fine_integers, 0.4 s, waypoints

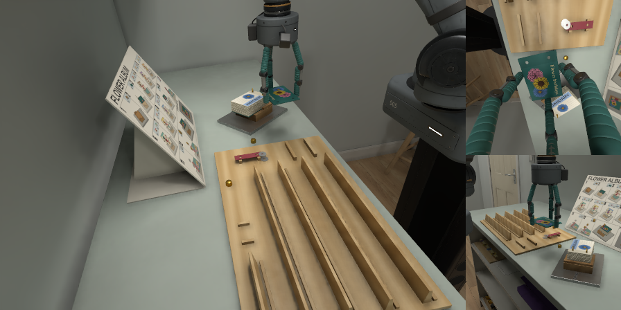R 384 -202 137, 0 0 -100, 80 60 0, 87. Camera 606 514 461, -9 -81 -58, -98 17 -9
38411,-20218,13743,-14090,-28063,40,8713

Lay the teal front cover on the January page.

40672,-24677,13743,-3971,-31215,28,7620
